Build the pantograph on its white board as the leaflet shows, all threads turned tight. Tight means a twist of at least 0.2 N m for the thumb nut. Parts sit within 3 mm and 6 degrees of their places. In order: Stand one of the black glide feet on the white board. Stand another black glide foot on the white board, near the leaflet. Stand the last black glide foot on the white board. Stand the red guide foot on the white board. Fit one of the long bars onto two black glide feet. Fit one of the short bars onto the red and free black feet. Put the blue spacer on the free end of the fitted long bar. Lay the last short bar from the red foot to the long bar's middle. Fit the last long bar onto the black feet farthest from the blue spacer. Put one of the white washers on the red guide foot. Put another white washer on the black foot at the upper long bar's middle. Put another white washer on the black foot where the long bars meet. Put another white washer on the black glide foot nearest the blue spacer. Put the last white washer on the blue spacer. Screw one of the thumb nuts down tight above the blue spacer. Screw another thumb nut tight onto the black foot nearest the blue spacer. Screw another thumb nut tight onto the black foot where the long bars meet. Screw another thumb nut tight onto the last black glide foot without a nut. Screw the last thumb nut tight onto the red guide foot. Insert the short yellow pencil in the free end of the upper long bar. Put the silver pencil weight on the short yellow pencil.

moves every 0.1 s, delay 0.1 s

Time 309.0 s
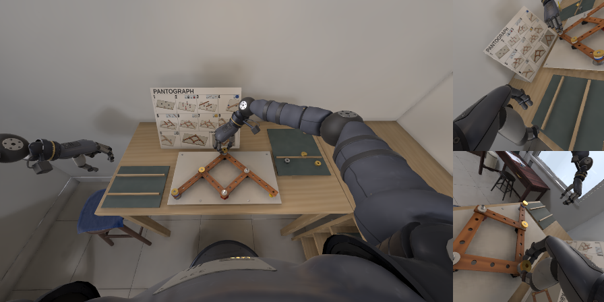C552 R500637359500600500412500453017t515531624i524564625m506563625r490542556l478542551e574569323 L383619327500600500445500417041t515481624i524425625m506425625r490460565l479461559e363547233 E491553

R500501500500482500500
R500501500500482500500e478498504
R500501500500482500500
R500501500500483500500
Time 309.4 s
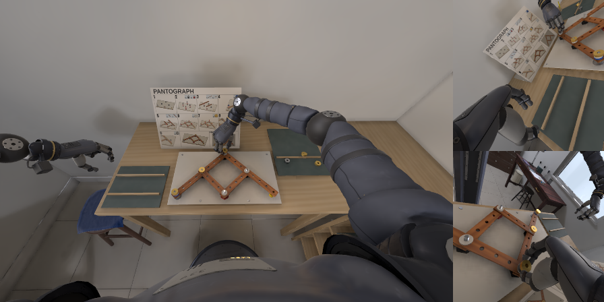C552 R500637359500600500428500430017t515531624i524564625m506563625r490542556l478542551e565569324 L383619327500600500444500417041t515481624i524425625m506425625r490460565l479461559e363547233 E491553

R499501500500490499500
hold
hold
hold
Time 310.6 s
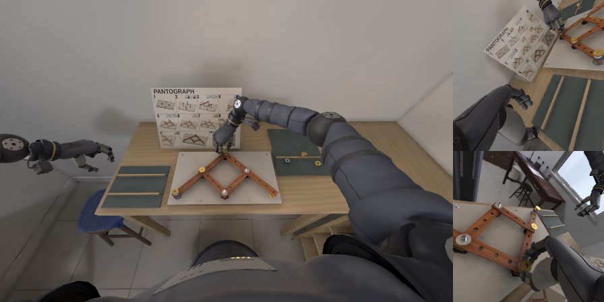C552 R500639359501600500411501455017t515531624i524563625m506563625r490542556l478542551e578569322 L383619327500600500444500417041t515481624i524425625m506425625r490460565l479461559e363547233 E491553

R501501499500542500500e530480495
R501501499500533500500
R501502499500529500500
R501502499500527500500e502474503
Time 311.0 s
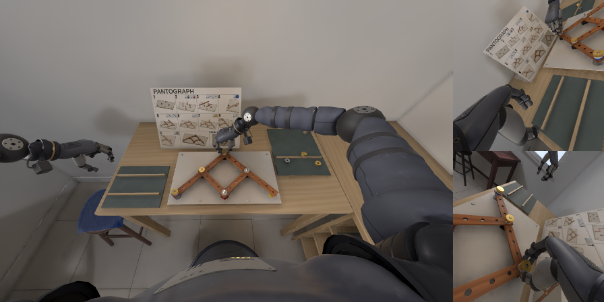C552 R500639359501600500401501513017t515531624i524563625m506563625r490542556l478542551e587560321 L383619327500600500445500417041t515481624i524425625m506425625r490460565l479461559e364547233 E491553

R501501499500524500500e496469505
R501501499500522500500 Le500500500
R500502498499521500500
R500502498499521500500
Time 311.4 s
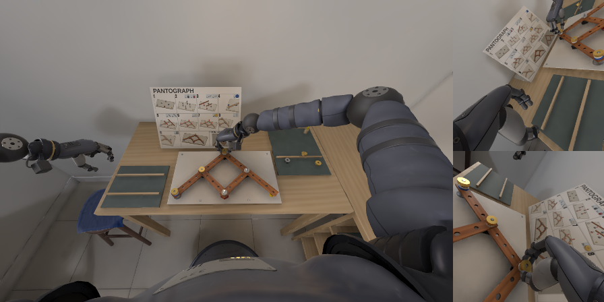C552 R500639358500600500412500547017t514531624i524563625m506563625r490542556l478542551e586551322 L383619327500600500445500417041t515481624i524425625m506425625r490460565l479461559e364547233 E491553

R501502498500523500500
R500502499500532499500
R500502499500542499500e494526499
R500502499500549500500
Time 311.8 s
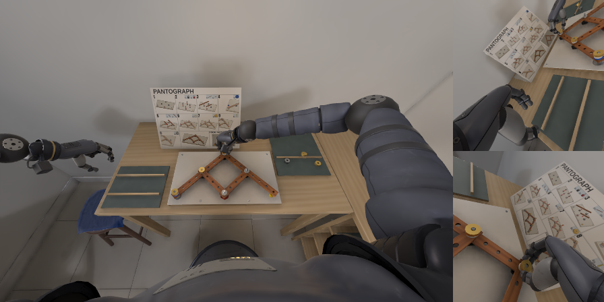C552 R499639358500600499439501579017t514531624i524563625m506563625r490542556l478542551e586560321 L383619327500600500445500417041t515481624i524425625m506425625r490460565l479461559e363547233 E491553

R499502499500552500500e470521506
R499501500500553499500
R499501500500554499500
R499501500499554499500e454519503
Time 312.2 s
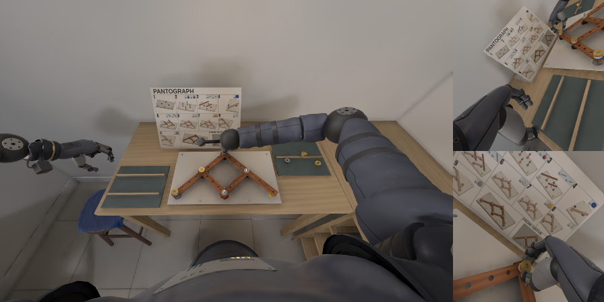C552 R499639358499600500513500599017t514531624i524563625m506563625r490542556l478542551e571570323 L383619327500600500444500417041t515481624i524425625m506425625r490460565l479461559e363547233 E491553

R499501500499554499500t504523492i497488496m500489496
R499501500500554499500t502511497i499494498m500495498
R499501500499553500500t500499500i500501500m500501500e456516494 L500500500
R499502499499537500500t500498500i501502500m500502500
